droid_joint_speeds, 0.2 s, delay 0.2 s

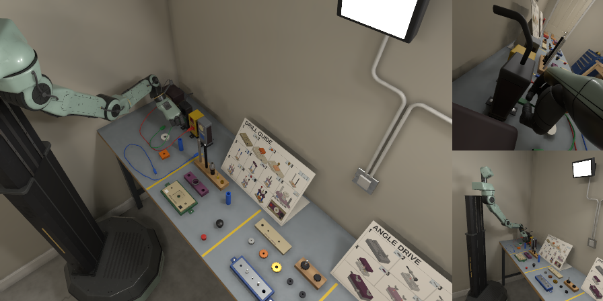R joints -70 35 42 -39 -93 128, 413 487 56, 18 7 -98, 63 -78 6, 2, tips 22 40 129, 25 68 132, 8 55 76, -14 52 67. Torso joints 825. Base. Camera 741 -776 1379, -4 63 -77, 100 6 0

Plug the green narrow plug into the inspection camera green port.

[0.00, -0.02, 0.04, 0.00, -0.01, -0.01, 1.00, 0.003, 0.017, -0.016, 0.005, -0.020, -0.016, 0.000, 0.000, 0.000, 0.000, 0.000, 0.000, 0.000, 0.000, 0.000, 0.00]
